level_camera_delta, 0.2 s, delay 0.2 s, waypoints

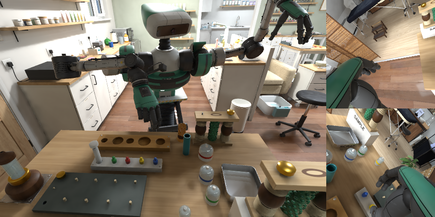R -47 342 478, 0 100 0, 41 0 -91, 41, tips 15 19 124, 24 74 125, 6 75 125, -10 40 66, -21 39 60. L 496 98 699, 0 100 0, -45 0 89, 96, tips 15 12 123, 21 -106 124, 4 -106 125, -13 -107 122, -28 -104 102. Base. Camera 530, -1 51 86, 100 2 0

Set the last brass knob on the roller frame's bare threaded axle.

R397511472500491501500t500498500i500499500m500500500r500499499l500500499 L499500500499501500500 B500500500
